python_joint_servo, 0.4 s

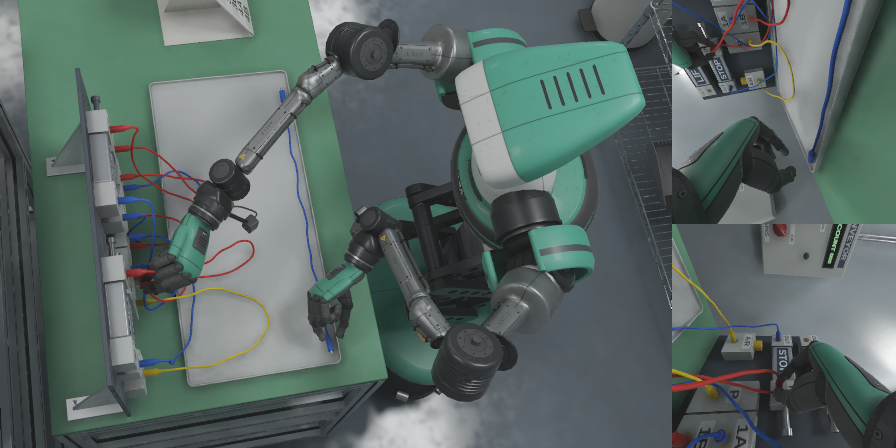R joints 131 1 -130 57 68 7 11, 764 129 181, 85 19 -49, -1 93 35, 0, tips 14 35 124, 16 57 126, 7 44 66, -10 42 58, -22 41 53. L joints 137 36 -124 133 56 -113 68, 454 237 55, 3 85 -53, -100 1 -4, 8, tips 15 -30 124, 15 -63 126, 6 -44 74, -10 -40 66, -21 -39 59. Torso joints 158. Base. Camera 720 570 1592, -19 -33 -93, -97 20 13
right.servo_j([2.285, 0.023, -2.264, 0.994, 1.190, 0.118, 0.195])
right.gripper.move(0.000)
right.move_thumb(0.014, 0.035, 0.124)
right.move_index(0.016, 0.057, 0.126)
right.move_middle(0.007, 0.044, 0.066)
right.move_ring(-0.010, 0.042, 0.058)
right.move_little(-0.022, 0.041, 0.053)
left.servo_j([2.392, 0.632, -2.168, 2.330, 0.970, -1.965, 1.183])
left.gripper.move(0.008)
left.move_thumb(0.015, -0.030, 0.124)
left.move_index(0.015, -0.063, 0.126)
left.move_middle(0.006, -0.044, 0.074)
left.move_ring(-0.010, -0.040, 0.066)
left.move_little(-0.021, -0.039, 0.059)
torso.move(0.158)
base.move(0.000, 0.000, 0.000)

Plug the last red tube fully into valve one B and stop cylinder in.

right.servo_j([2.296, -0.009, -2.317, 0.957, 1.189, 0.151, 0.251])
right.move_thumb(0.015, 0.043, 0.122)
right.move_index(0.017, 0.048, 0.123)
right.move_ring(-0.011, 0.042, 0.058)
right.move_little(-0.021, 0.041, 0.052)
left.move_middle(0.006, -0.044, 0.073)
